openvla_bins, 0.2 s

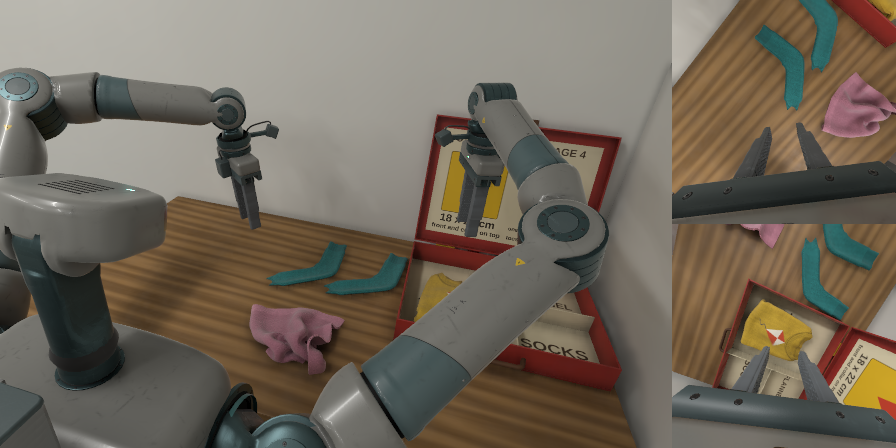R 283 -1 917, -2 87 50, 0 -50 87, 53. L -200 -14 989, 6 84 55, 54 43 -72, 46. Base. Camera 651, 6 -88 -48

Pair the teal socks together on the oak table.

117 125 137 132 108 112 105 137 131 128 129 135 131 87 128 128 128
